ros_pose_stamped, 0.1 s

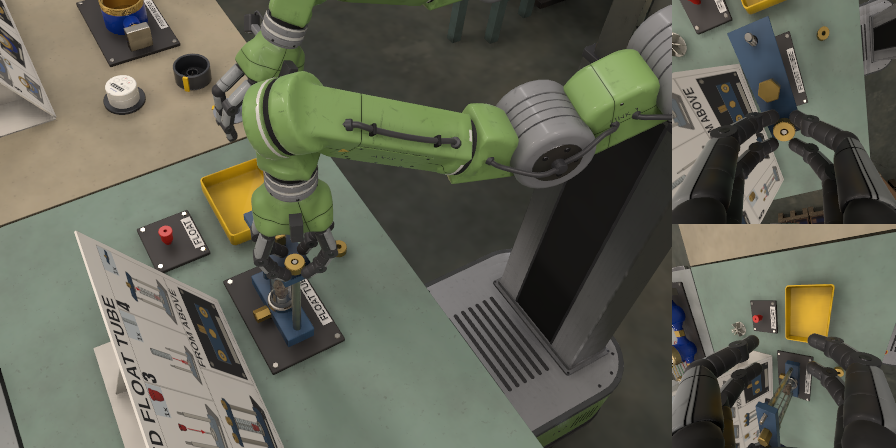R 545 -199 201, 39 1 -92, -92 0 -39, 54, tips 18 -35 147, 18 35 147, -18 35 147, -18 -35 147. L 596 51 203, 0 0 -100, -94 34 0, 11, tips 19 13 147, 18 -13 147, -18 -14 147, -18 14 147. Base. Camera 819 532 962, -31 -53 -79, -88 48 2
right_pose: {position: {x: 0.5449, y: -0.1994, z: 0.2009}, orientation: {x: -0.695, y: 0.691, z: -0.139, w: 0.143}}
right_gripper: {position: 0.0537}
right_thumb: {thumb_x: 0.0183, thumb_y: -0.0350, thumb_z: 0.1465}
right_index: {index_x: 0.0184, index_y: 0.0347, index_z: 0.1465}
right_middle: {middle_x: -0.0184, middle_y: 0.0347, middle_z: 0.1468}
right_ring: {ring_x: -0.0184, ring_y: -0.0347, ring_z: 0.1465}
left_pose: {position: {x: 0.5955, y: 0.0514, z: 0.2029}, orientation: {x: 0.576, y: -0.817, z: 0.000, w: 0.002}}
left_gripper: {position: 0.0107}
left_thumb: {thumb_x: 0.0188, thumb_y: 0.0133, thumb_z: 0.1467}
left_index: {index_x: 0.0184, index_y: -0.0134, index_z: 0.1468}
left_middle: {middle_x: -0.0184, middle_y: -0.0136, middle_z: 0.1467}
left_ring: {ring_x: -0.0184, ring_y: 0.0138, ring_z: 0.1468}
base: {forward: 0.0000, left: 0.0000, turn_left: 0.000}

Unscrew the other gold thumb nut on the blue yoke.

right_pose: {position: {x: 0.5449, y: -0.1995, z: 0.2008}, orientation: {x: -0.695, y: 0.691, z: -0.139, w: 0.143}}
right_gripper: {position: 0.0543}
right_thumb: {thumb_x: 0.0183, thumb_y: -0.0345, thumb_z: 0.1465}
right_index: {index_x: 0.0184, index_y: 0.0354, index_z: 0.1465}
right_middle: {middle_x: -0.0184, middle_y: 0.0355, middle_z: 0.1467}
right_ring: {ring_x: -0.0184, ring_y: -0.0343, ring_z: 0.1464}
left_pose: {position: {x: 0.5948, y: 0.0515, z: 0.2021}, orientation: {x: 0.349, y: -0.937, z: -0.001, w: 0.002}}
left_gripper: {position: 0.0110}
left_thumb: {thumb_x: 0.0188, thumb_y: 0.0135, thumb_z: 0.1467}
left_index: {index_x: 0.0184, index_y: -0.0138, index_z: 0.1468}
left_middle: {middle_x: -0.0184, middle_y: -0.0135, middle_z: 0.1465}
left_ring: {ring_x: -0.0184, ring_y: 0.0139, ring_z: 0.1465}
base: {forward: 0.0000, left: 0.0001, turn_left: 0.000}
